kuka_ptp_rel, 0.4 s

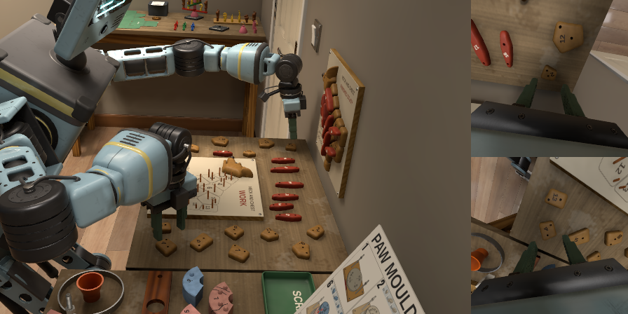R joints 142 67 -103 131 100 -89 112, 388 -286 62, 0 1 -100, 75 66 0, 50. L joints 128 17 -99 40 96 -82 18, 730 235 61, 17 -1 -99, 7 100 0, 47. Torso joints 348. Camera 465 -1131 695, 6 88 -47, 100 -4 6

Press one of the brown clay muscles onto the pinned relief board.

R: PTP_REL {A1 -4.37, A2 0.26, A3 -1.82, A4 0.93, A5 -5.20, A6 3.36, A7 0.65}
L: PTP_REL {A1 -2.97, A2 0.52, A3 0.31, A4 1.43, A5 -1.59, A6 3.19, A7 1.13}
